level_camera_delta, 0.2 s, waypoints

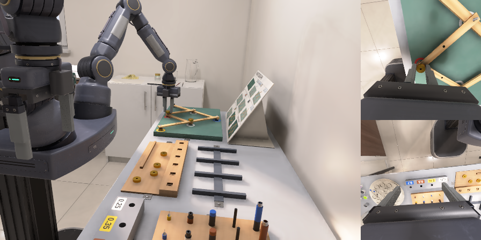R -218 174 414, 0 100 0, 14 0 99, 110. L -48 370 1282, 0 100 0, 95 0 -31, 23. Base. Camera 430, 1 31 95, 100 -4 0

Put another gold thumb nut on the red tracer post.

R500500500 L500501500500502500515 B500500500
